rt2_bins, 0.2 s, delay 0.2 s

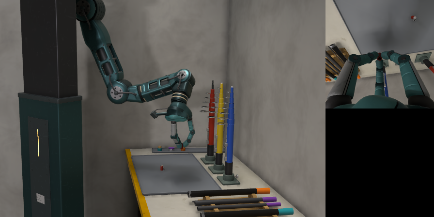R 183 -378 153, 9 -7 -99, 99 10 8, 8, tips 0 -13 152, 11 6 151, -10 6 152. Base. Camera -1062 -1232 548, 79 59 -17, 61 -80 1

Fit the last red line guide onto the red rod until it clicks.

0 161 133 160 128 130 187 255 128 128 128 128 128 128 128 128 128 128 128 128
